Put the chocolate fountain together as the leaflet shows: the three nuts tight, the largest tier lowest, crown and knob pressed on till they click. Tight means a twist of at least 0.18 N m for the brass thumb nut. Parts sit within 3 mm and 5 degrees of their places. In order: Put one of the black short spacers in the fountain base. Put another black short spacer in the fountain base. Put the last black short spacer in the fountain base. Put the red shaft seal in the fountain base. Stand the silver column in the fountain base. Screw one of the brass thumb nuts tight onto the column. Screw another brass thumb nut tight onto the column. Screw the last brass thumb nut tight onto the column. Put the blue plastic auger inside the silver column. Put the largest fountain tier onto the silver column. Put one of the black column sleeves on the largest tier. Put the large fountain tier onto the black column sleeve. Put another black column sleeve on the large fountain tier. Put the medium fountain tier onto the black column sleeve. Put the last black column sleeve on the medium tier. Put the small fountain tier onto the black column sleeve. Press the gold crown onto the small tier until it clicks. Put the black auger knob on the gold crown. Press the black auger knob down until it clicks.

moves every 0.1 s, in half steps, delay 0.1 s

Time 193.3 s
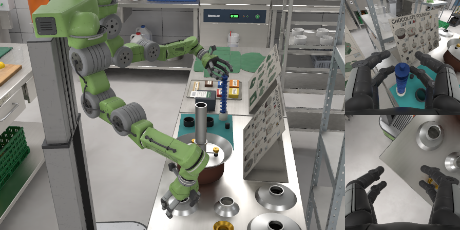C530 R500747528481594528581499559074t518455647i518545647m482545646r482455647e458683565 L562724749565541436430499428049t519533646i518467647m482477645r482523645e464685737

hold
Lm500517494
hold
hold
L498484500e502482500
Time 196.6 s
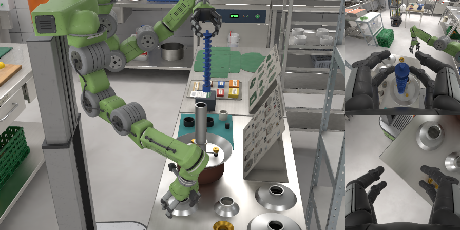C530 R500747527481594528581499559074t518455647i518545647m482545646r482455647e458683565 L529634648503542409400500497049t519533646i518467647m482477645r482522645e468657701

L475498427498520500500
L479514444498516500500
L485526462498512500500
L490526483
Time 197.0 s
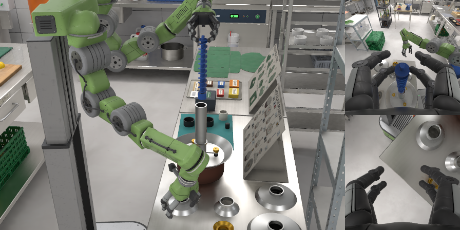C530 R500748527481594528581499559074t518455647i518545647m482545646r482455647e458683565 L525637634491541409400499509049t519533646i518467647m482477645r482522645e470658696

L494522497500502500500
L496512504
hold
hold
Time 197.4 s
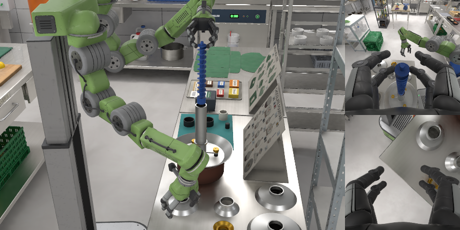C530 R500747527481594528581499559074t518455647i518545647m482545646r482455647e458683565 L525640633490541409401499510049t519533646i518467647m482477645r482522645e469660695

hold
hold
hold
L495498506
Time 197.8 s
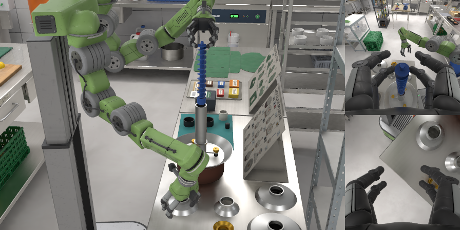C530 R500747527481594528581499559074t518455647i518545647m482545646r482455647e458683565 L525640633490541409401499510049t519533646i518467647m482477645r482522645e469660695

hold
hold
hold
hold
